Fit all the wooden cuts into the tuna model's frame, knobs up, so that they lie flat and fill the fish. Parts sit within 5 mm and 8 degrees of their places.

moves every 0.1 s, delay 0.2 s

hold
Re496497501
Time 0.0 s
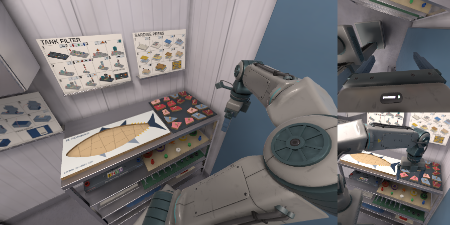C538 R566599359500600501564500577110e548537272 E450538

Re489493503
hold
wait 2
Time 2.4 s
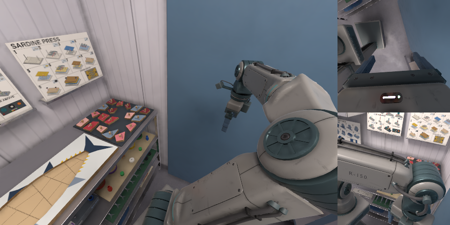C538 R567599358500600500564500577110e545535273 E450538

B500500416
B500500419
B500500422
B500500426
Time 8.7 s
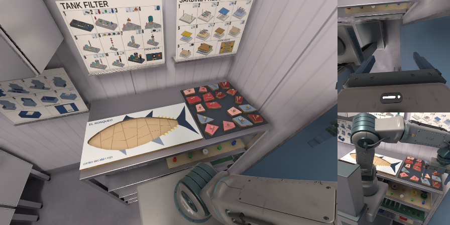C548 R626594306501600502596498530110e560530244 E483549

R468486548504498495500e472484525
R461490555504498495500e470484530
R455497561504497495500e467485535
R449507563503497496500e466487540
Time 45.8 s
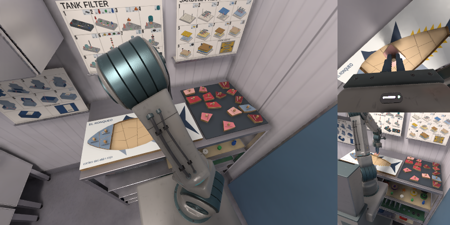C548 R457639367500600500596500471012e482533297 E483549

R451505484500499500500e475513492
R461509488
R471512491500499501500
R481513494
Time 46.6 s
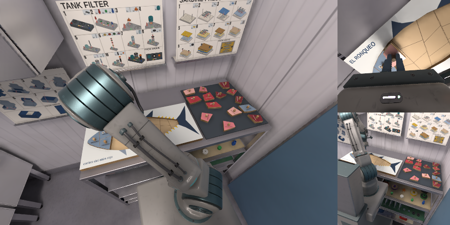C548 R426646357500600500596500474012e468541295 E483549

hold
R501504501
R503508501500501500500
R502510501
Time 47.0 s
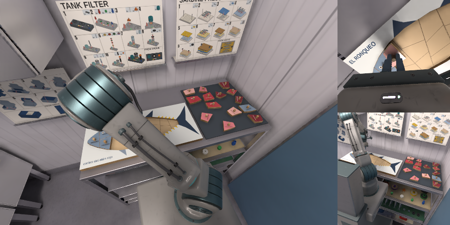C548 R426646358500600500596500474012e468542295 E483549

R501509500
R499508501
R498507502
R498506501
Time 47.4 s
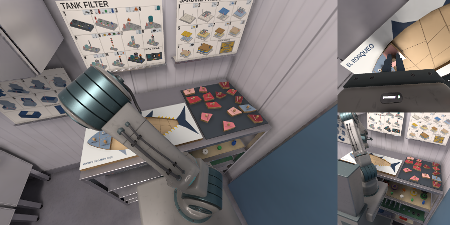C548 R427650358500600500596500473012e466543296 E483549

R500504500
hold
hold
R500501500500500500521
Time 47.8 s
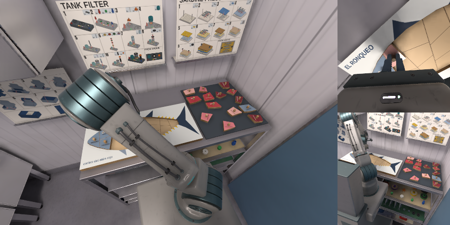C548 R426652358500600500596500473012e465544297 E483549

hold
hold
hold
R501495500
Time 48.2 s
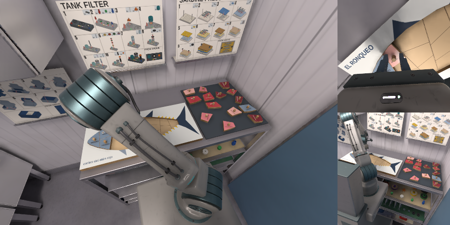C548 R427653358500600500596500473033e465544297 E483549

R501487500
R504482501
R510482502501501500500
R521486504501502499500
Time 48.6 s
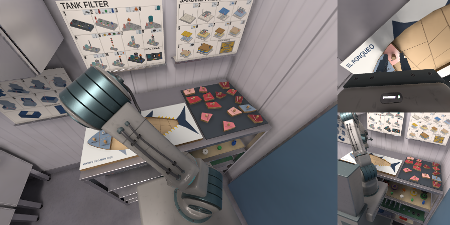C548 R427648358499600500596501473033e467542296 E483549

R534490507500503499500
R548494509500504500500
R559497511501505500500
R565499512501505499500e524486502
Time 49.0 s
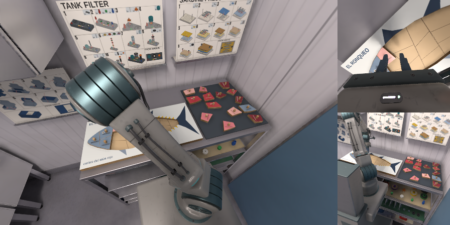C548 R441644361500600501595500469033e475536296 E483549

R567500513501505499500e523489504
R566501513501505499500
R567500512501505499500
R567500513501506499500
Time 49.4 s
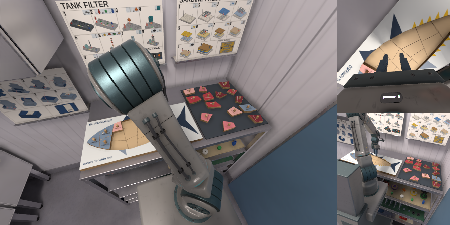C548 R469644367501600502592500462033e486531298 E483549

R566500513501506499500
R566500513502505499500
R566500512502505499500
R566499512501505499500
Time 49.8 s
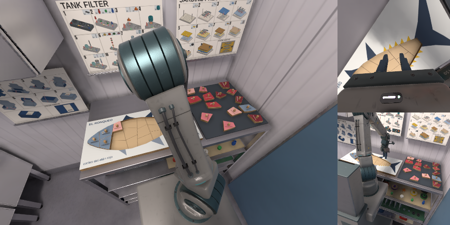C548 R497644372502600504589500454033e496528302 E483549

R567500512501506499500e514502518
R567500513501506499500
R566500513501505499500
R566500512501505499500
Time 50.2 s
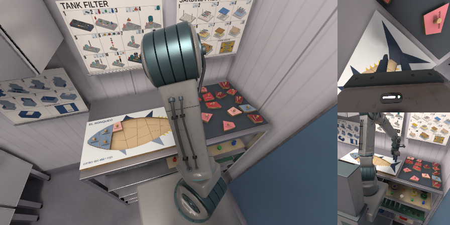C548 R525644378503600506585501447033e503529310 E483549

R566500513501505499500
R566500513501505498500
R566500513502506498500
R566500512502506499500
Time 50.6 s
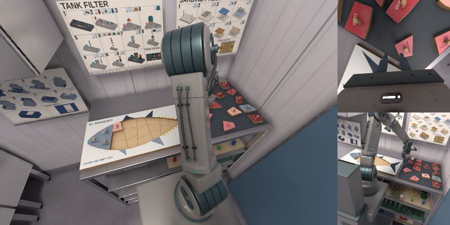C548 R554644383505600507581500441033e512532321 E483549

R567499512501505499500e526516528
R567499512501505499500e528519528
R566500513501505498500
R567500512502506498500
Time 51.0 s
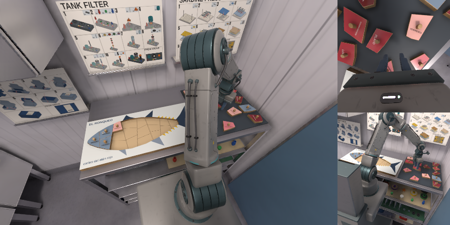C548 R582644388506599508576500435033e524539332 E483549

R567500512502506499500
R562500512501505499500
R554500510501504499500
R542501508501503499500
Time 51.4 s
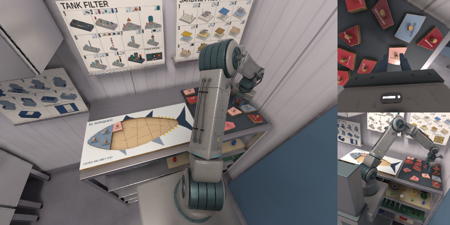C548 R610644394509599509570500429033e540549342 E483549

R532503506501503499500
R522505505
R514506503
R507505501
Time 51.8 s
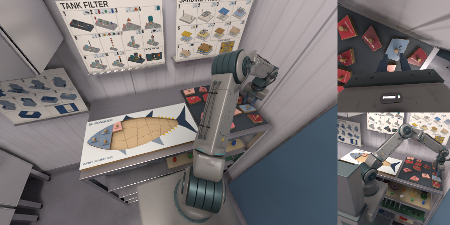C548 R625645397510599509567500426033e550556345 E483549

hold
hold
hold
hold
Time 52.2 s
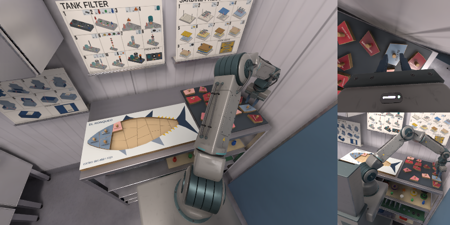C548 R626646397510599509567500426033e552558346 E483549

R500507500
R500514499
R500517499e499507505
R500514500
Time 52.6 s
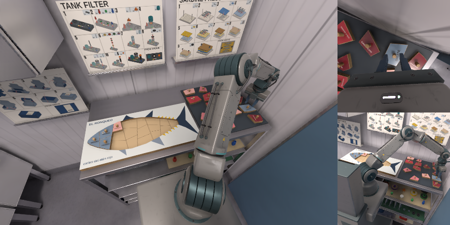C548 R626649397510599509567500426033e552559347 E483549

R499508500
R500504500500501500467
hold
hold
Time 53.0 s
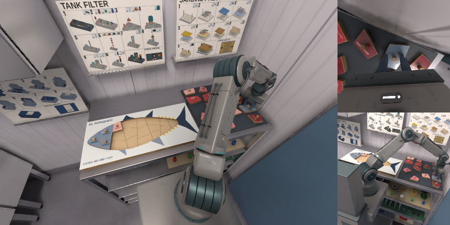C548 R626653397510599509567500426027e552560348 E483549

hold
R500498500
R500492500
R499483499
R494478498
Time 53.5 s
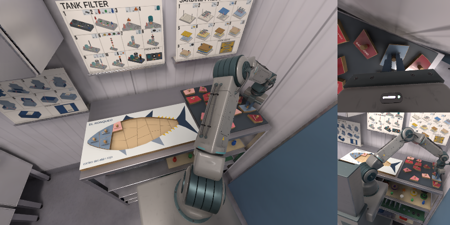C548 R626653397510599509567500426011e552560348 E483549

R488476496
R477478492
R465481488500501500500
R451487483
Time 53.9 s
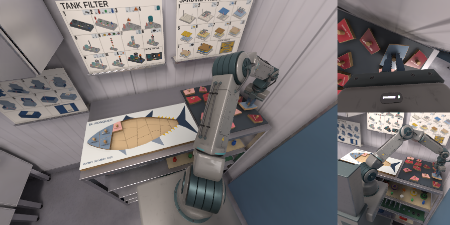C548 R623644396510599509567500426011e547553344 E483549

R441492480500501500500e456470477
R436496478500502500500
R436499478
R437500478499501500500
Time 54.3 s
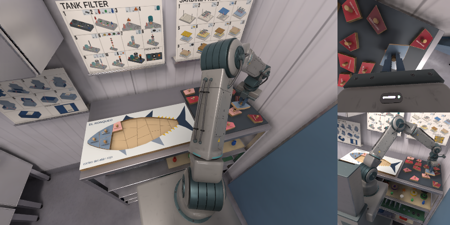C548 R601639388511599510566500425011e529540334 E483549

R437500478499501500500
R436500479499502501500
R436500479e471484464
R437500478500501500500
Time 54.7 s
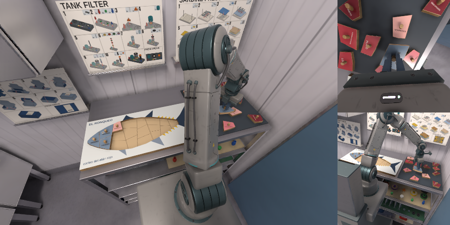C548 R574639379511599509564500423011e516531319 E483549

R436500478500501500500
R437500478499502500500
R437500479
R436500479499501500500
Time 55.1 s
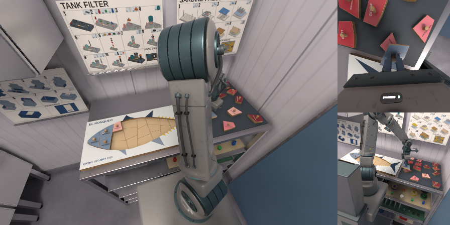C548 R547639369511599509562500422011e507525302 E483549

R437500478500502501500e489495468
R437500478
R436500479500501500500
R436500479500501500500
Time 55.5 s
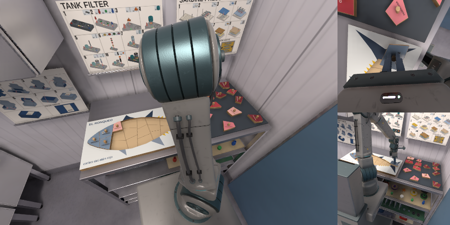C548 R520639360511599509560500420011e502523288 E483549

R436500479
R436500479500502501500
R436499479
R436499479
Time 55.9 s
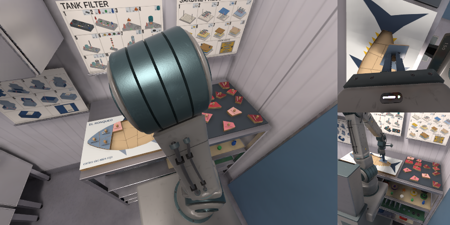C548 R493639351512599509559500419011e494524278 E483549

R436500478499501500500
R436500478499502500500e469515480
R436501479e470517480
R442503481500501501500e473517484
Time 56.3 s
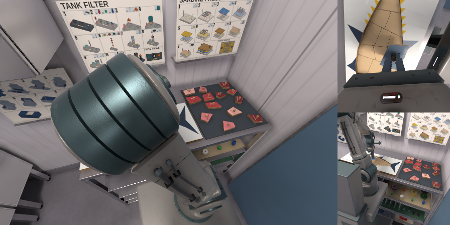C548 R467639341512599508557499418011e483529270 E483549

R450505484
R460509487500501501500
R470512490
R480513494
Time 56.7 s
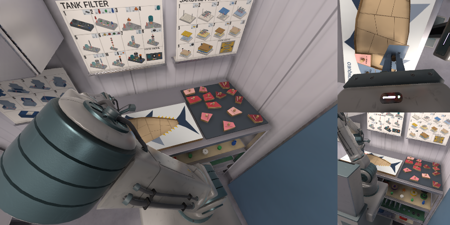C548 R443640333512599508556500417011e472536264 E483549

R488512497
R495508499
hold
hold
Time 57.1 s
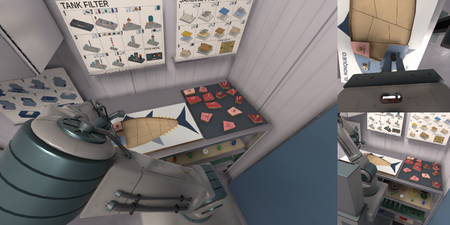C548 R436645331512599508555500417011e467539263 E483549

hold
hold
hold
R500503500
R501507500500501500500
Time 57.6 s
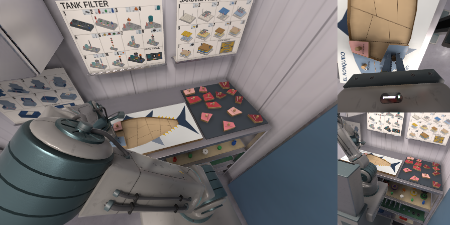C548 R436646331512599508555500417011e467539263 E483549

R501510500
R500510500
R500508499
R499507498500499500500
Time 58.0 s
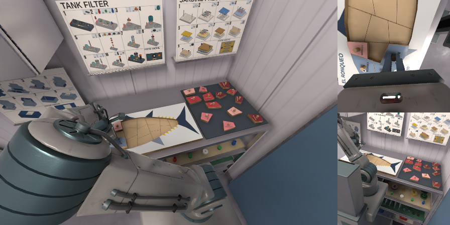C548 R436649331512599508554500416011e465541264 E483549

R499505499
R500503500
hold
hold
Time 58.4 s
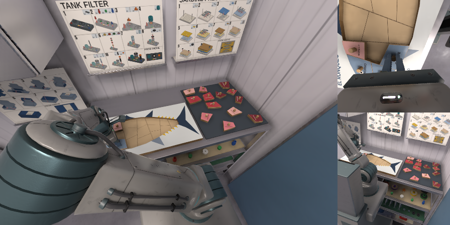C548 R436652330512599508555500417011e464542264 E483549

R500500500
hold
R500500500500500500522
hold
hold
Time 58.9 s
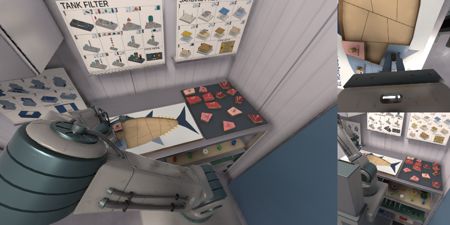C548 R436652330512599508555500417013e464542264 E483549

hold
R500499500
R500492500
R502484500
R507482502500499500500
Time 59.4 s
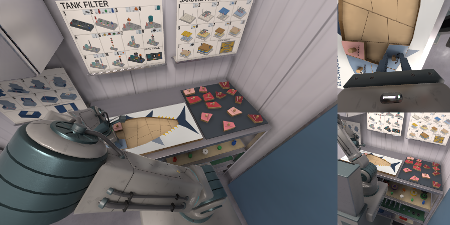C548 R436652330512599508555500417033e465541264 E483549

R514484504500497500500
R526488507499494501500
R539492510499491501500
R552496514499488501500e531479515
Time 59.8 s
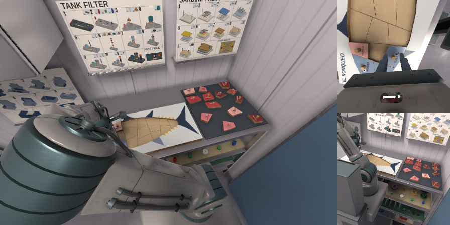C548 R440644332511599508558500418033e472536265 E483549

R559499515499487501500e536479519
R563500515498486501500e540480522
R564500515498486501500e542482522
R563500515498486501500e542485521
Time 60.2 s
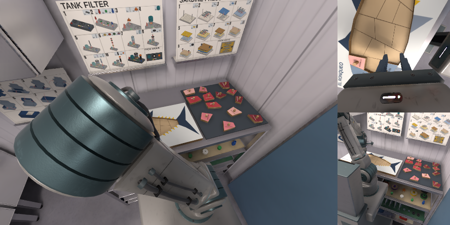C548 R462643337508599508571500430033e488527273 E483549

R563500514498485501500e541488519
R564500514498485501500e538491517
R564500513499486501500e533493514
R564500513499486500500e526496513
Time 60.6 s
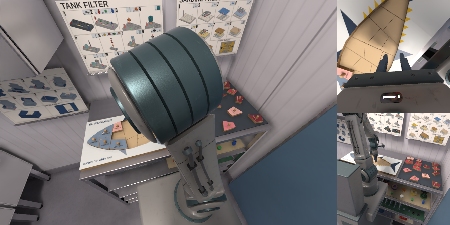C548 R489643344504600506585500447033e505521282 E483549

R564500513498486500500e517499513
R564500512498486500500e507501515
R564500512498486500500
R564500512498486500500
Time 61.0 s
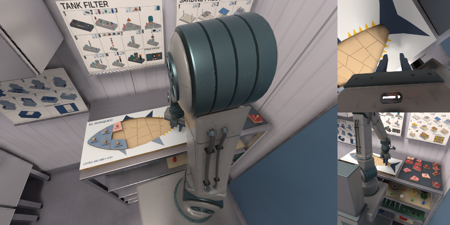C548 R516643349501600504594501466033e514520287 E483549

R564500512498486500500
R558500509498487499500
R548501507499489499500
R536503506499491500500
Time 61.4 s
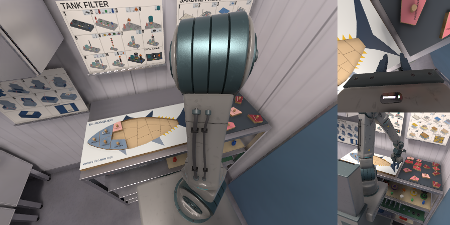C548 R543643354499600502599501486033e515523299 E483549

R527506504499494500500
R518508503500496499500
R510507501500498499500
R504504501
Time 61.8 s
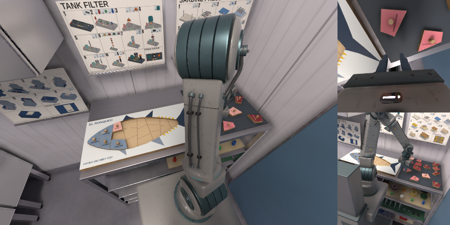C548 R557645356499600500600501497033e517526308 E483549

hold
hold
hold
R500500506500499500500
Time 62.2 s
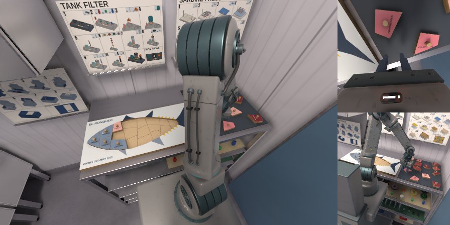C548 R559647356500600500600500498033e517526310 E483549

R499500513500498500500
R497500522500497500500
R496500529500496500500e492511519
R496499533500496500500e491512522
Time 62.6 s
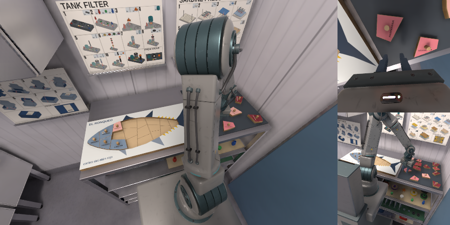C548 R559647361500600500600500501033e516528313 E483549

R496500532500496500500e493512520
R497500527500497500500
R497500520500497500500
R498499513
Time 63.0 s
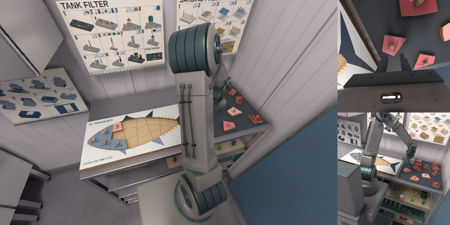C548 R557646374500600499600500507033e513533322 E483549

R499500508501499500500
R500500504
hold
hold
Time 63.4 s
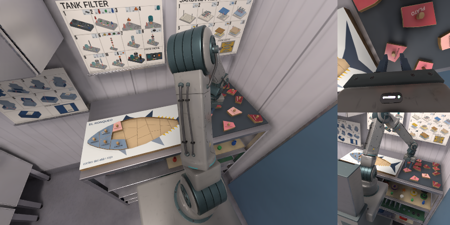C548 R556646378500600500600500509033e513534324 E483549

R499507499
R499514499
R499516499
R500514499
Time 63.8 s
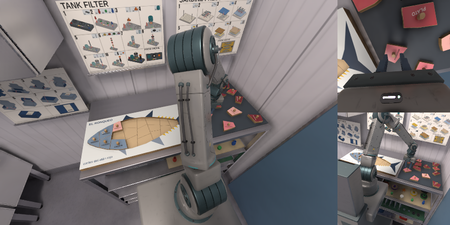C548 R556649378500600500600500509033e513535325 E483549

R500509499
R500504500500500500467
hold
hold
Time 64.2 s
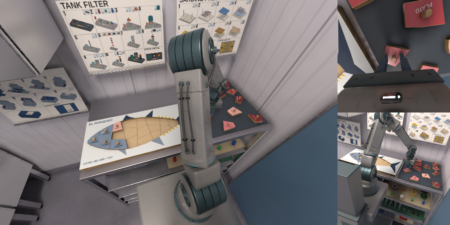C548 R556653378500600500600500509022e513536328 E483549

hold
R500498500
R500491500
R499484500
R495478498500501500500
